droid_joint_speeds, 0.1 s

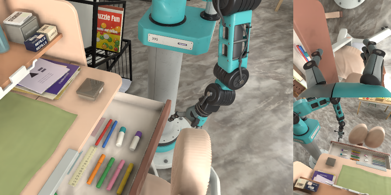R joints -41 73 99 20 24 -55, 385 183 30, -1 -42 -91, 0 91 -42, 95, tips 0 -56 122, 19 54 123, 0 54 123, -19 54 123. Camera 1006 233 782, -68 -22 -70, -32 95 2

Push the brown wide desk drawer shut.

[0.02, 0.07, -0.02, 0.00, -0.06, 0.00, 0.10, 0.000, 0.000, 0.000, 0.000, 0.000, 0.000, 0.000, 0.000, 0.000, 0.000, 0.000, 0.000]
